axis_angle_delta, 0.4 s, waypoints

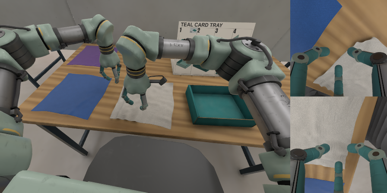R 395 85 897, 0 -1 -100, -93 37 0, 41, tips 0 -29 146, 25 14 147, -25 14 147. L 554 248 877, 0 0 -100, 94 -33 0, 42, tips 0 29 147, 25 -15 147, -25 -15 146. Base. Head 9 49. Camera 104 13 1276, 65 10 -75, 15 -99 0

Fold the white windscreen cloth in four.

right position: 0.1 12.7 -5.9; rotation: 0.04 -0.01 -1.00 10.1; gripper: 4.2; thumb: 0.0 0.0 0.0; index: 0.0 0.0 0.0; middle: 0.0 0.0 0.0
left position: 0.9 -2.9 -4.2; rotation: -0.01 0.01 -1.00 8.1; gripper: 4.2; thumb: 0.0 0.0 0.0; index: 0.0 0.0 0.0; middle: 0.0 0.0 0.1
base: 0.0 0.0 0.0
head: 0.2 0.0
